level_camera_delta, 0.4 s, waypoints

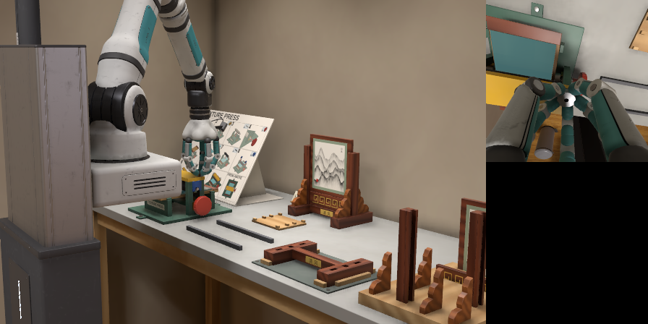R -123 355 1922, 0 100 0, -9 0 -100, 19, tips 0 -18 146, 17 -6 147, 10 13 146, -10 15 146, -18 -4 146. Base. Camera 494, 0 17 99, 100 0 0

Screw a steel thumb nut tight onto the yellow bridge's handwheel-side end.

R499499499500491500502t500499500i501501500m501502500r500501500l499500500 B500500500
